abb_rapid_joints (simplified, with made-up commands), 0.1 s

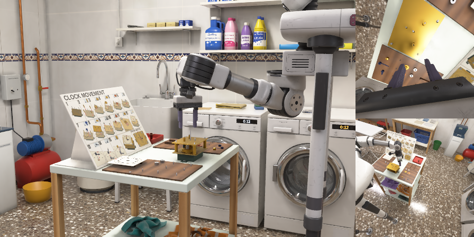R joints -52 108 84 121 71 86 -19, 636 -76 115, 0 0 -100, 77 64 0, 51. Torso joints 623. Base. Camera 53 1456 403, 37 -91 -16, -93 -38 0
MoveAbsJ [-52.2,108.3,83.9,121.1,71.2,85.8,-18.8], v10, fine, tool0;
g_MoveTo 50.6;
Set_torso [623.4];
Set_base [0.0,0.0,0.0];

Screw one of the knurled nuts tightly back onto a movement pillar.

MoveAbsJ [-43.6,108.6,92.8,117.0,74.6,79.3,-46.4], v400, fine, tool0;
g_MoveTo 24.8;
Set_base [0.0,-0.2,0.0];
